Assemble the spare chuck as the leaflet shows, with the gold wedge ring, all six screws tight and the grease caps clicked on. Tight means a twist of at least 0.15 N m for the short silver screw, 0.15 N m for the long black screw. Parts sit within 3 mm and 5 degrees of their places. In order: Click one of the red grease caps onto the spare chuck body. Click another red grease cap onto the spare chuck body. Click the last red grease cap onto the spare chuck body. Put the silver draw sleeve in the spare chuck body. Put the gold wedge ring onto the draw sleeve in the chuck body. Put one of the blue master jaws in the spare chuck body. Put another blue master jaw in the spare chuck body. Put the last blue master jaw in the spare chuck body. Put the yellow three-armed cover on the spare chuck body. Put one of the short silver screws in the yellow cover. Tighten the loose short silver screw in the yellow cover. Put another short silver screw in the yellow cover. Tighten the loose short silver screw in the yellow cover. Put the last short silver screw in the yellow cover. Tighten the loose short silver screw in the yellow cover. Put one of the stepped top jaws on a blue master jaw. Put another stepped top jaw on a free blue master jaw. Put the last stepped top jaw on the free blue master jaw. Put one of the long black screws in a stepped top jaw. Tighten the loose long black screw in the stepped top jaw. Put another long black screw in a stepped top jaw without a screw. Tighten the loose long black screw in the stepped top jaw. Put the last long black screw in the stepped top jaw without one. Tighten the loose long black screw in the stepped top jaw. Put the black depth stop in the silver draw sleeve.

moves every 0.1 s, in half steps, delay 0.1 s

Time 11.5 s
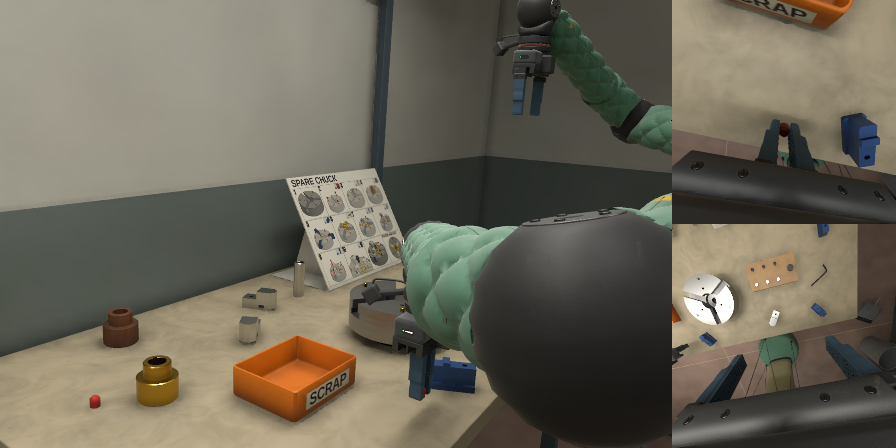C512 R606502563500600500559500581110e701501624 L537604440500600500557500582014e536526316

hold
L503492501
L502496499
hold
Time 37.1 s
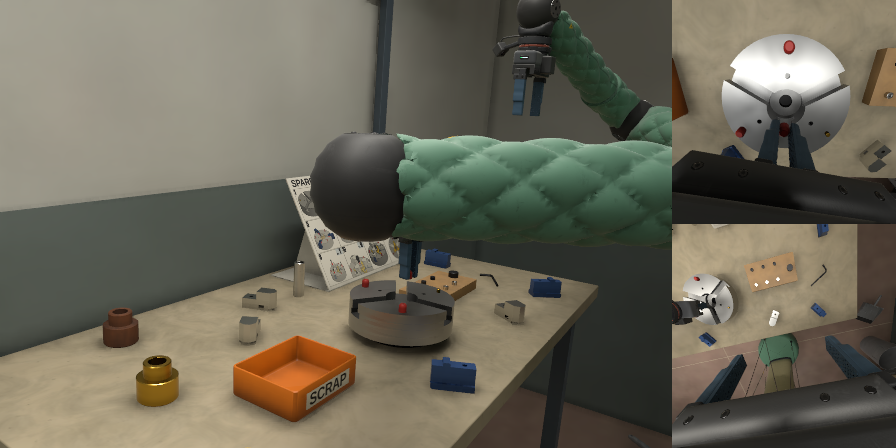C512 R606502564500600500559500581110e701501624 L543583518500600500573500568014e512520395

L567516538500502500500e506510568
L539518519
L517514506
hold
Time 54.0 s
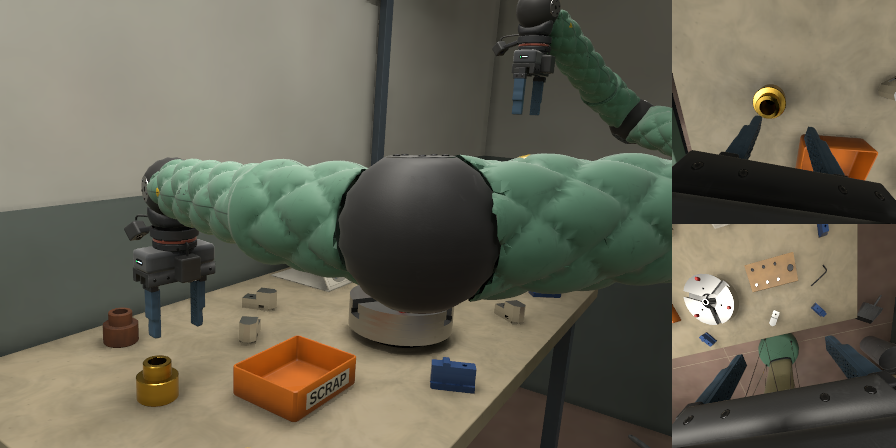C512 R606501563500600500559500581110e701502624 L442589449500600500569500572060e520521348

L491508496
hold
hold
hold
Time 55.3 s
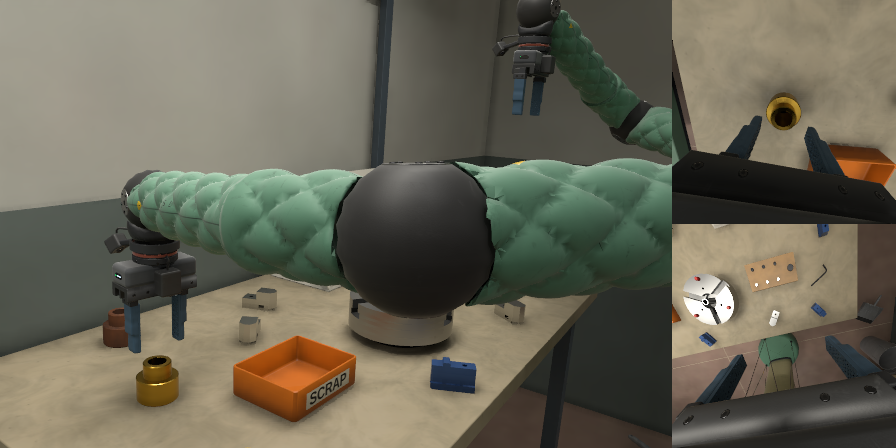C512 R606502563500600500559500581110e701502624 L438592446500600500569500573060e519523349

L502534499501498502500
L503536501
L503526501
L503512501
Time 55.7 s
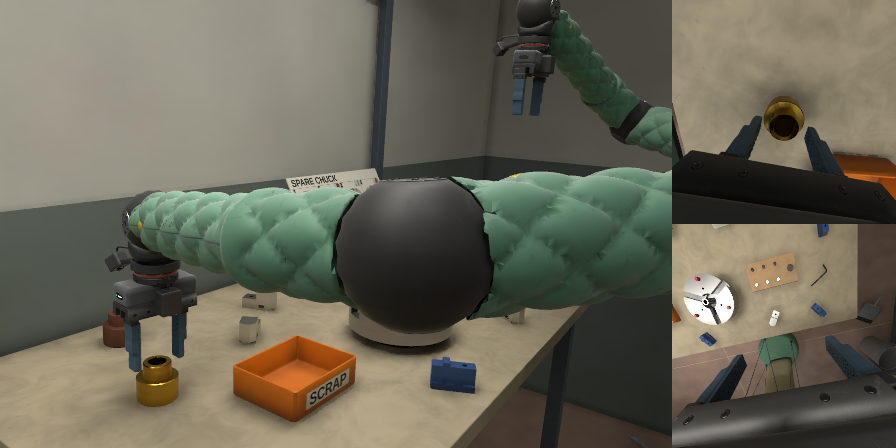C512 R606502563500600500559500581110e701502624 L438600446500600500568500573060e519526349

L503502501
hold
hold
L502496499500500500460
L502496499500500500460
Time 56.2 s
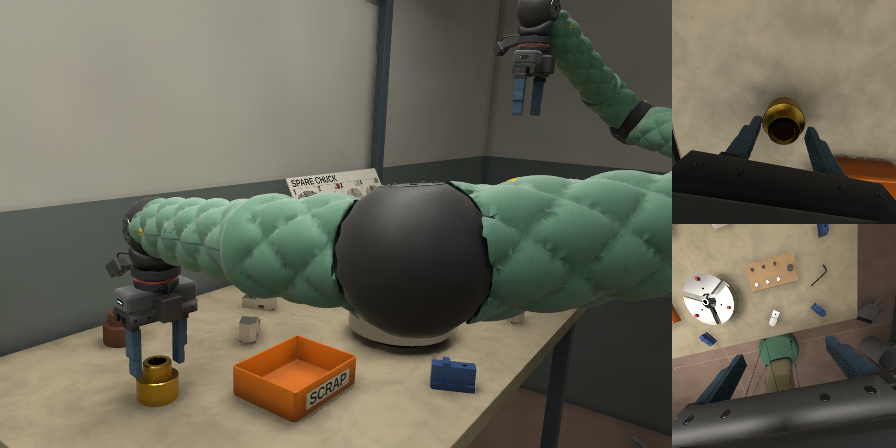C512 R606502563500600500559500581110e701502624 L438602446499600500568500573060e519527349

L503496501500500500460
L503494501500500500460
L503494501500500500490
L503494501500500500490
L503490501500500500490
L503478501
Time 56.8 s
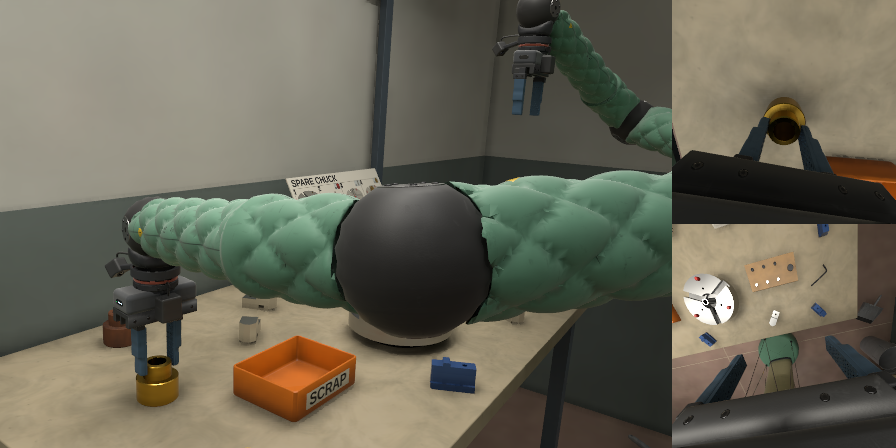C512 R606502563500600500559500581110e701502624 L438602446500600500568500573042e519527349

L503460501
L504438500e495480515
L504430500
L504440500
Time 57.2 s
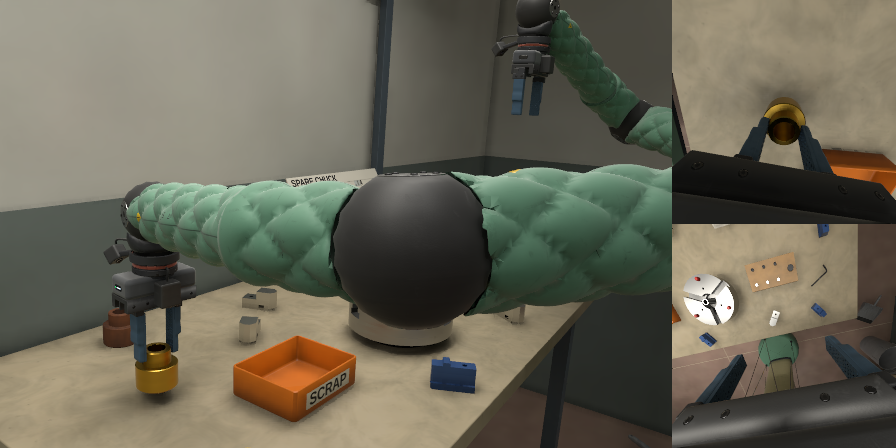C512 R605502563500600500559500581110e701502624 L438594446500600500568500573042e519525349

L504466500
L501482502
hold
hold
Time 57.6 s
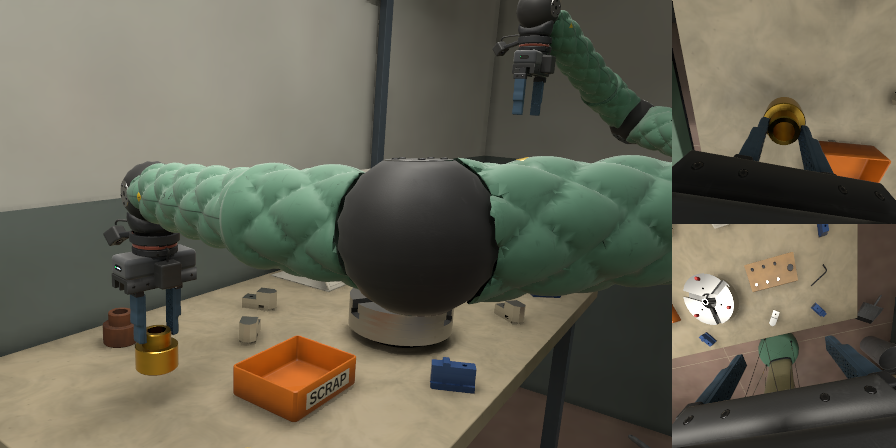C512 R606502563500600500559500581110e702502624 L438589446500600500568500573042e520522348

hold
hold
hold
L504488500
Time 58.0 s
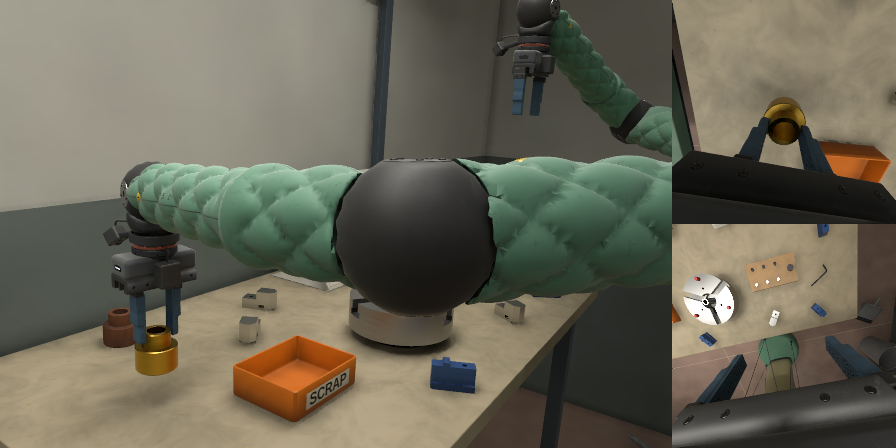C512 R606502563500600500559500581110e702502624 L438589446500600500568500573042e520522348

L504488500
hold
hold
L514482508
L530472520
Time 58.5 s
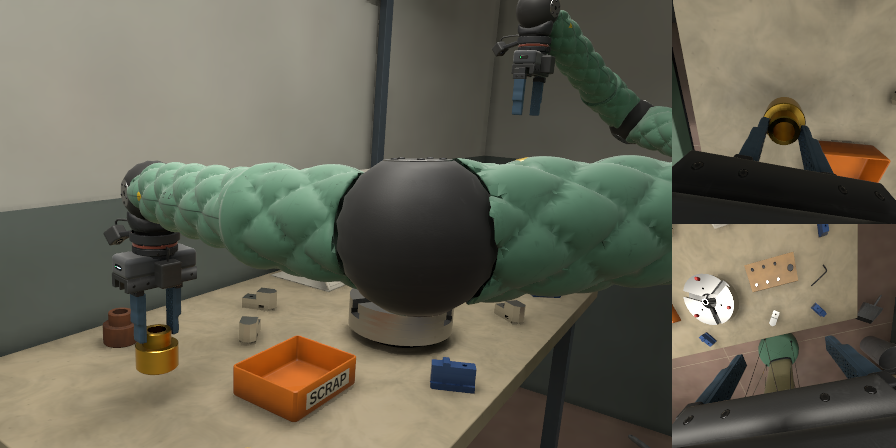C512 R606502563500600500559500581110e702502624 L438589446500600500568500573042e520522348

L557464539
L581462553500498500500e494492517
L594464564e492492526
L600464570500498500500e489492529
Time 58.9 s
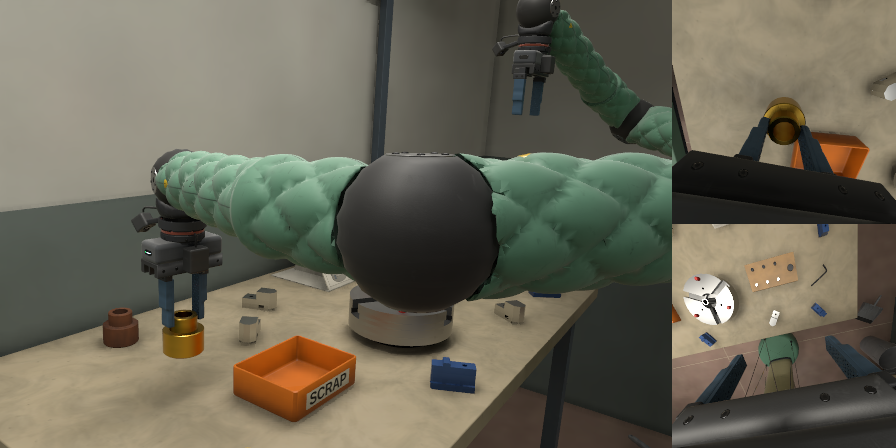C512 R606502563500600500559500581110e702502624 L446585452500600500568500574042e520520348

L601468572e489494536
L602470571500498500500e488494539
L605468571e486496545
L603468572502498499500e485498550
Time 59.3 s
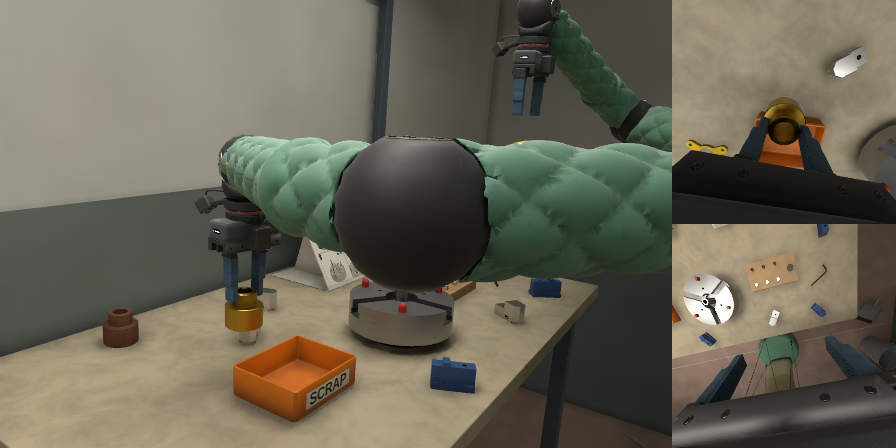C512 R606502563500600500559500581110e701502624 L470579469499600500566500575042e519518351

Re493502499 L606470573e484496557
L601472569500498500500e485492562
L606472573500498500500e484496569
L603470572500498500500e485494571
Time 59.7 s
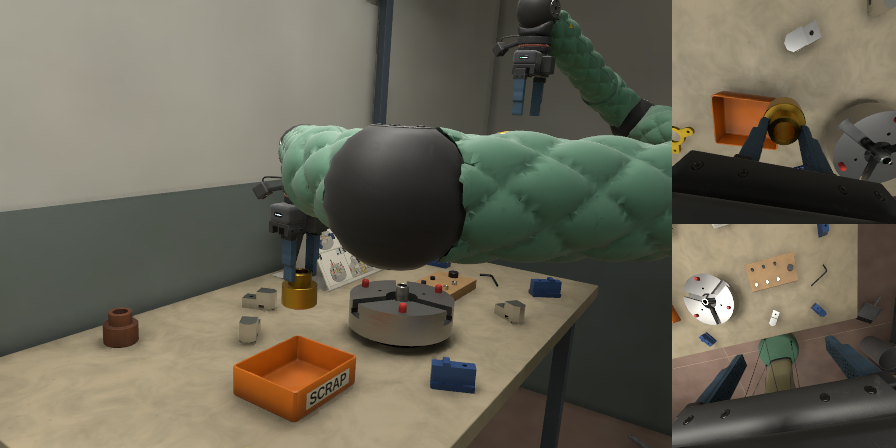C512 R606502563500600500559500581110e702501624 L492574484500600500565500576042e516517359

L606474573500498500500e485494580
L606476573500498500500e487494586
L603478572500498500500e489496589
L602480571500498500500e491496590
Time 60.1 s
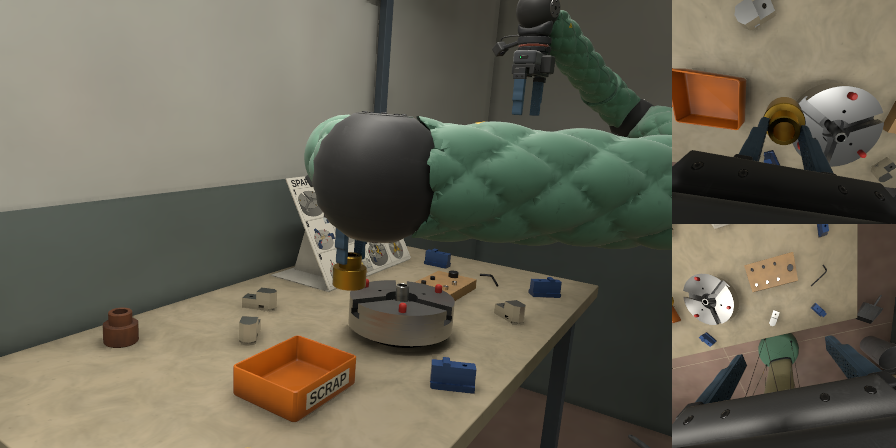C512 R606502563500600500559500581110e701501624 L514570500500600500564500577042e513514373

L600488567e494498591
L586496559500498500500e496506583
L562504541e498512561
L536510523e499510539
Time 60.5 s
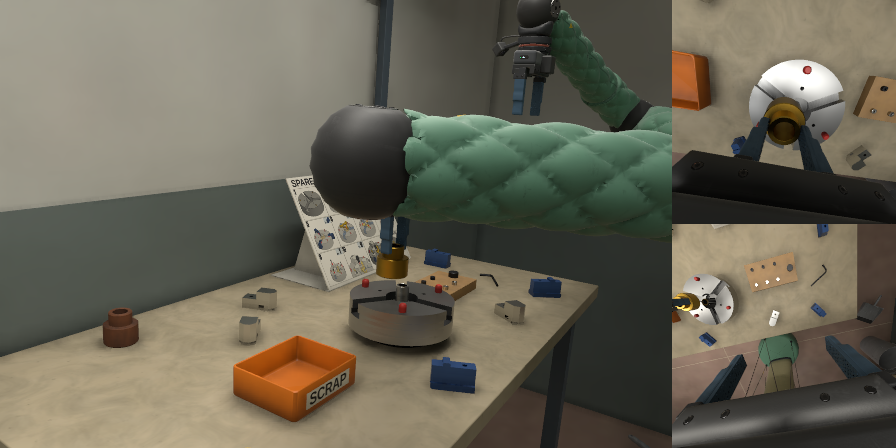C512 R606502564500600500559500581110e701501624 L534569515500600500563500578042e512513390

L513504506
hold
L500490496
hold
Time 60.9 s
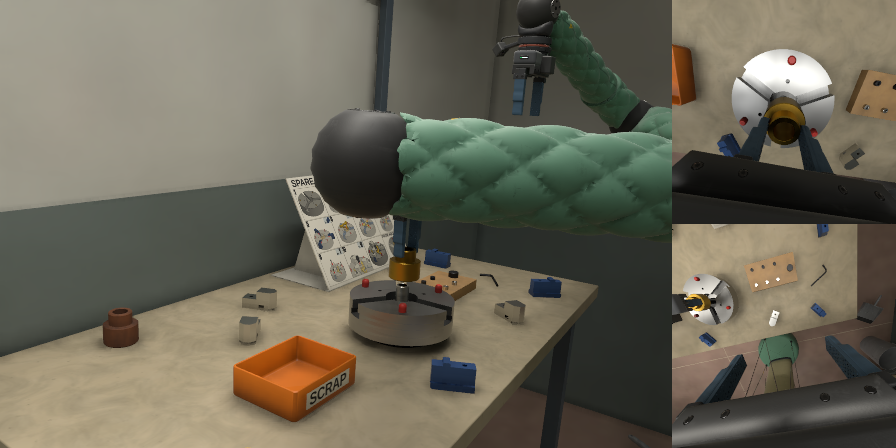C512 R606502564500600500559500581110e701501624 L539572519500600500563500578042e512514395

hold
hold
L498494497
L497496495
hold
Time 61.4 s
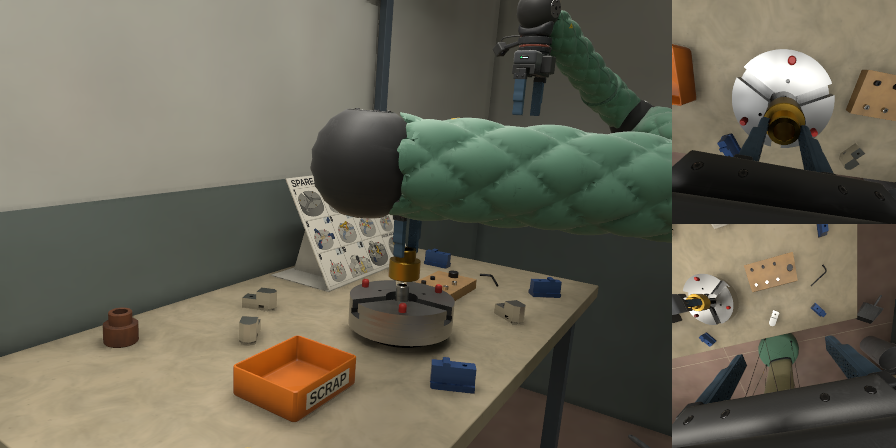C512 R606502564500600500559500581110e701501624 L539572519500600500563500578042e512514395

hold
hold
L502500499
L503508498
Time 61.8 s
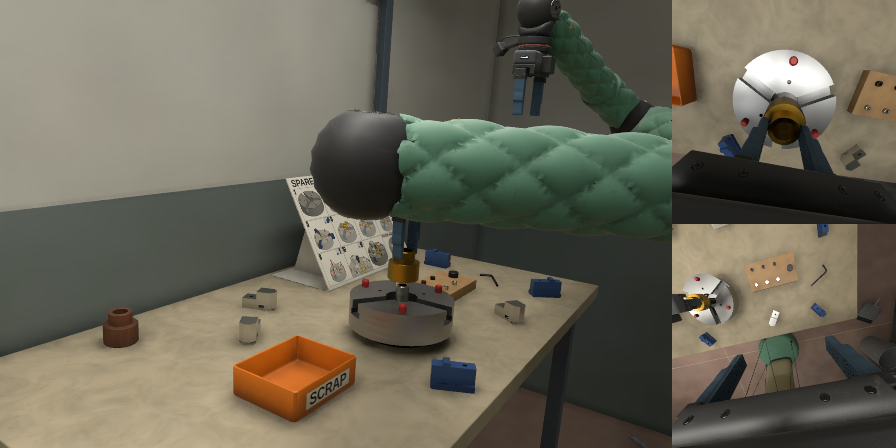C512 R606502564500600500559500581110e701501624 L538573518500600500563500578042e512515395

L502514496502498499500
L501514497
L501524497500500500500
L501532497
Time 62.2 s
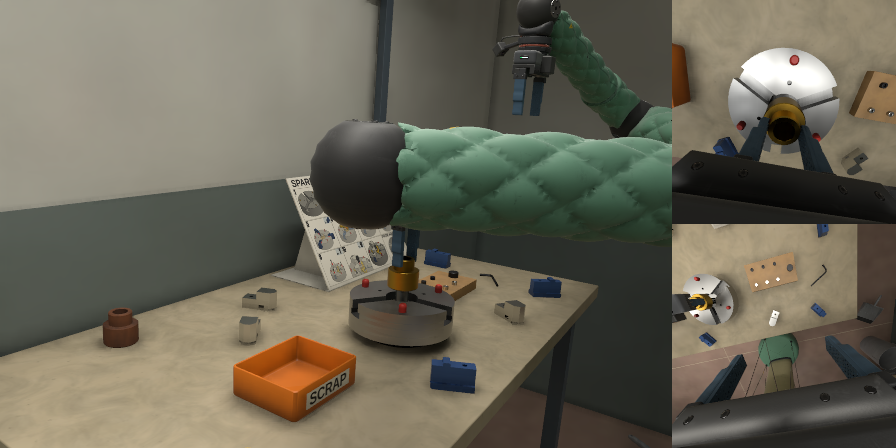C512 R606502564500600500559500581110e701501624 L539577518500600501562500578042e512517394

L501536497
L501534497e500524509
L503536498e500524509
L502532499e500522509
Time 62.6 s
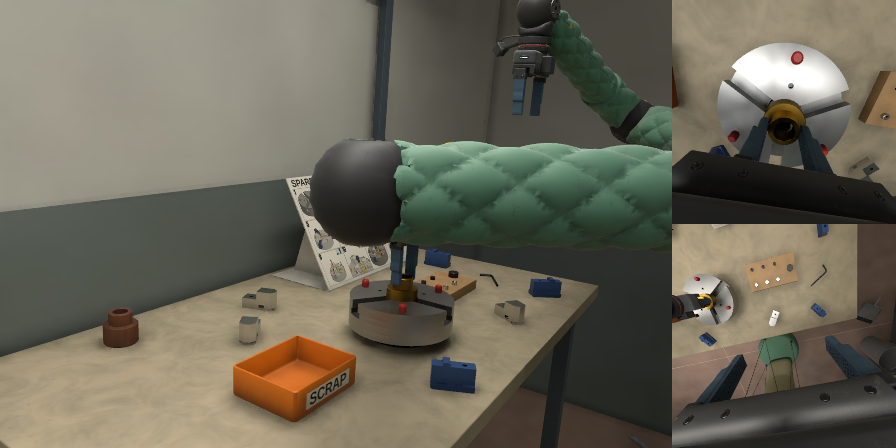C512 R606502564500600500559500581110e702501624 L538587518500600500562500578042e512522395

L502524496e500518509
L501508497e500512509
L501496497e500506509
Le500502509
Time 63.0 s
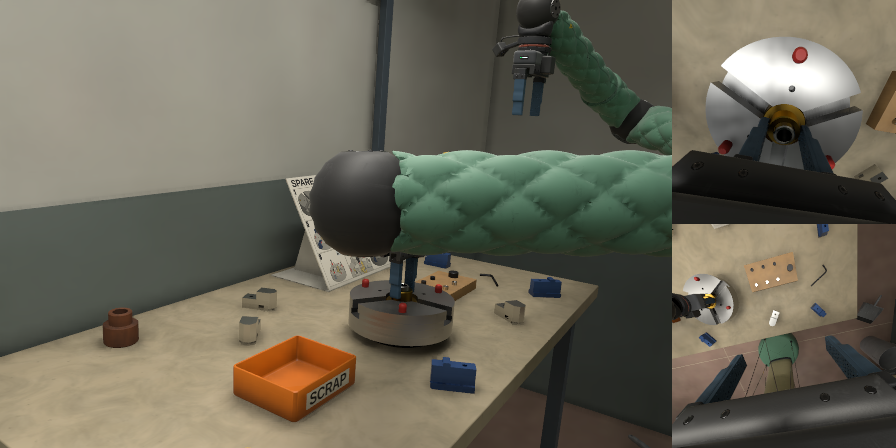C512 R606502564500600500559500581110e702501624 L539593518500600500562500578042e512525395

hold
hold
L502498499500500500514
L502498499500500500511
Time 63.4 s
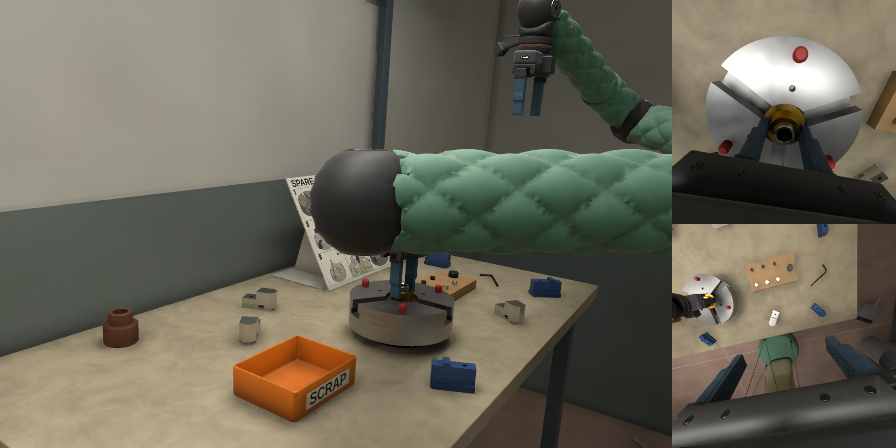C512 R606502564500600500559500581110e702501624 L539593518500600500562500578042e512525395

L501496497
hold
hold
hold
L501480497
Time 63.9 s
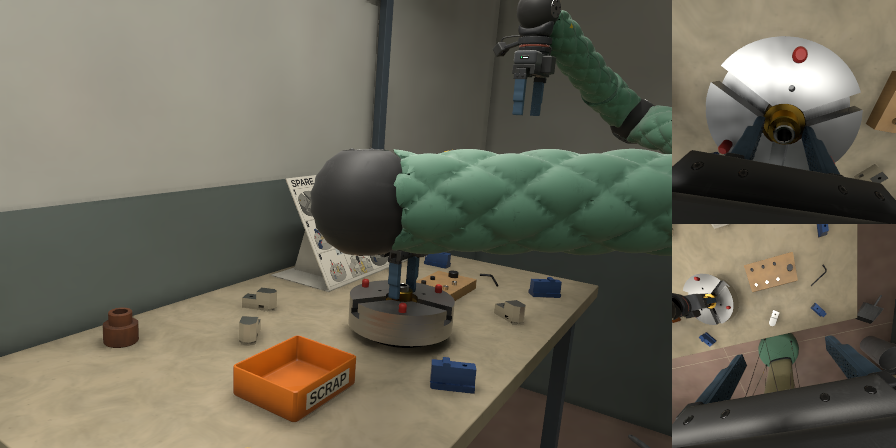C512 R606502564500600500559500581110e702501624 L539593518500600500562500578053e512525395

L501462497
L505450488500498500500
L509450472500492500503
L518464439500482500500e499484454
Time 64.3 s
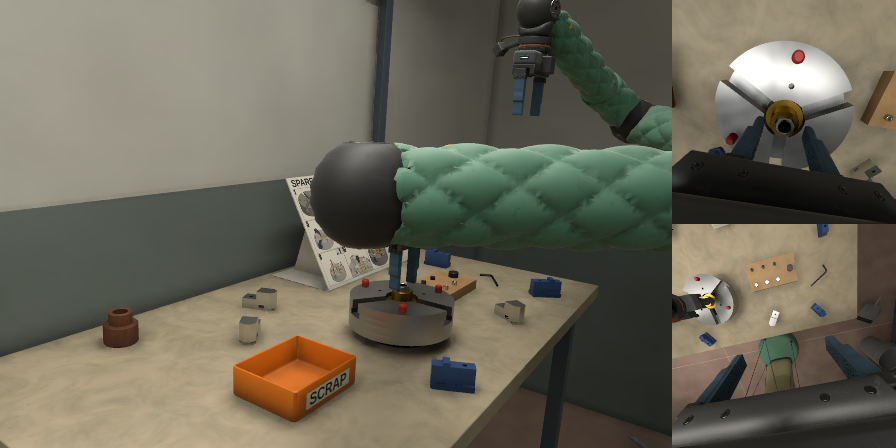C512 R606502564500600500559500581110e702501624 L539587517500600500562500578053e512522394

L527480406500474500495e503492425
L533494384500468500500e505502400
L535504376500466500490e512510396
L535516376500466500500e517512392
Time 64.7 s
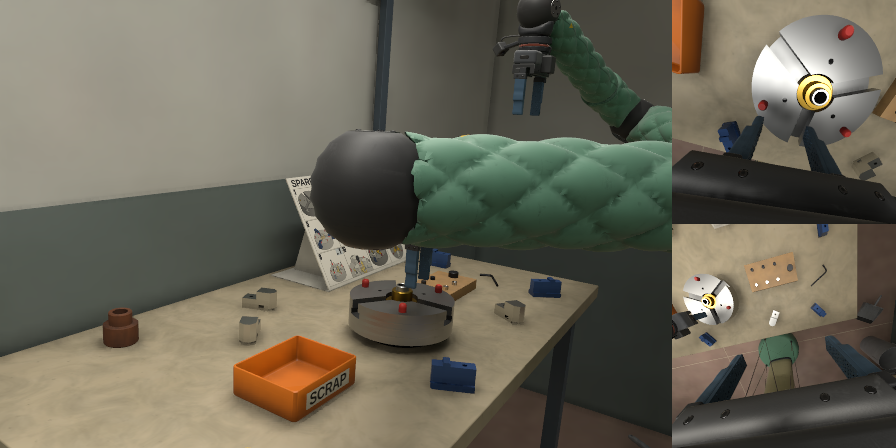C512 R606502564500600500559500581110e701501624 L544582500499600501547500588056e513519377

L536520378499464498500
L535530388499466498500
L530536403499472498500
L521538433499482498500
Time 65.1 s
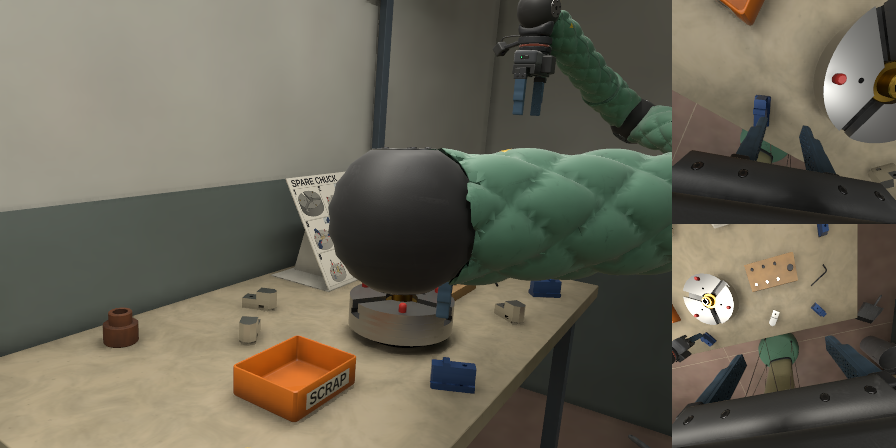C512 R606502563500600500559500581110e702501624 L552587474499600501523499597046e518522353

L511530466500490500503
L505518488
hold
L504498500498500501495
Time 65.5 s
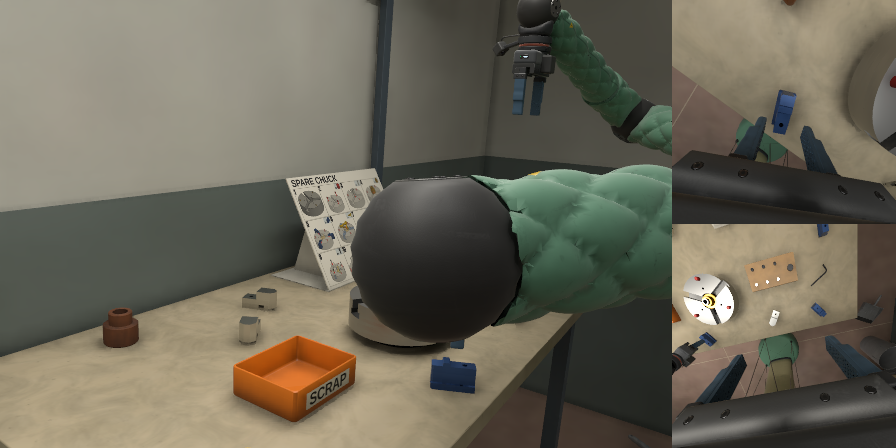C512 R606502563500600500559500581110e701501624 L554593465500600501513499599049e521525343

hold
hold
hold
hold
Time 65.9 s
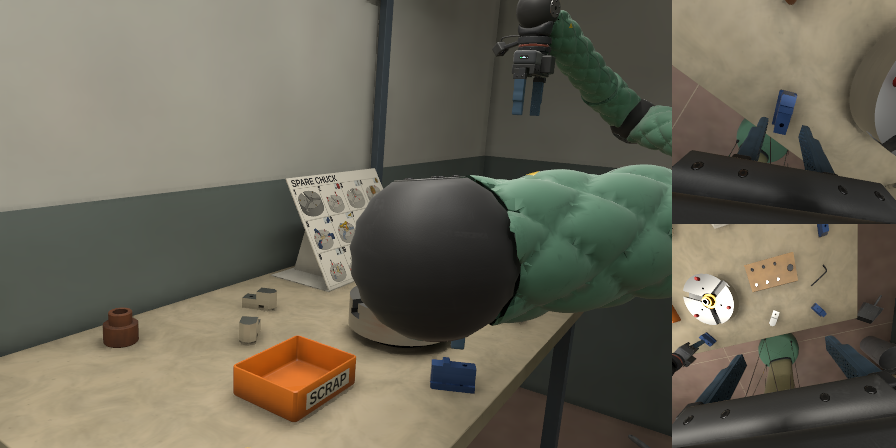C512 R606502563500600500559500581110e701501624 L555594464499600500513500599044e521525344

hold
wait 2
L504498502
hold
hold
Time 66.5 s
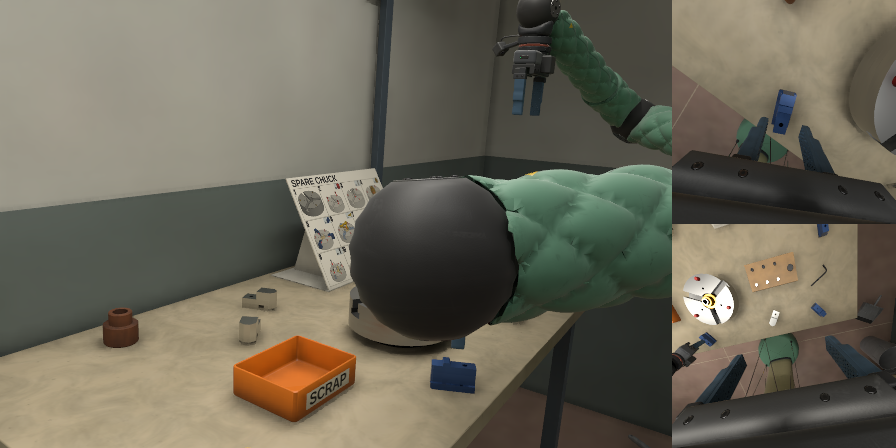C512 R606502563500600500559500581110e701501624 L555594465499600500513500599044e521525344

L502496499
hold
L502500499
L502512499
L502528499499502498500
L501544497e497514506
